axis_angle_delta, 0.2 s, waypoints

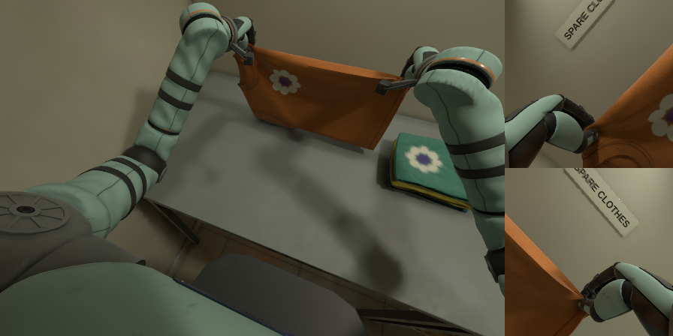R 625 -110 261, 44 1 -90, 90 0 44, 0, tips 14 36 102, 17 48 105, 5 48 105. L 623 263 261, 44 0 -90, -90 0 -44, 0, tips 13 -38 102, 18 -49 105, 4 -47 104. Base. Head 22 53. Camera 108 29 589, 48 23 -85, 38 -92 -4

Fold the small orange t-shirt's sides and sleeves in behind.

right position: -1.5 -0.1 -1.3; rotation: -0.21 0.98 -0.03 0.2; thumb: 0.4 2.9 -1.8; index: -0.1 -2.3 -1.2; middle: 0.0 -1.2 -0.6
left position: -1.5 0.0 -1.3; rotation: 0.42 -0.91 0.00 0.5; thumb: 0.5 -2.8 -1.8; index: -0.2 2.2 -1.1; middle: 0.0 0.9 -0.5
base: 0.0 0.0 0.0
